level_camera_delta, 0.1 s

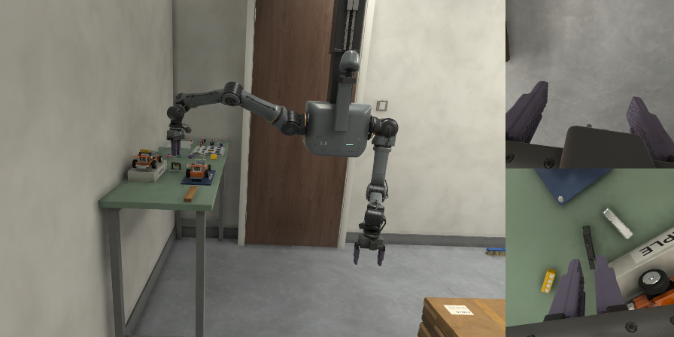R -390 381 1756, 0 100 -1, -37 -1 -93, 17. L 543 742 1343, 0 100 0, -100 0 4, 94. Base. Camera 1325, 1 25 97, 100 -5 0

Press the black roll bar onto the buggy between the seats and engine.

R501520500501501500500 L500500500
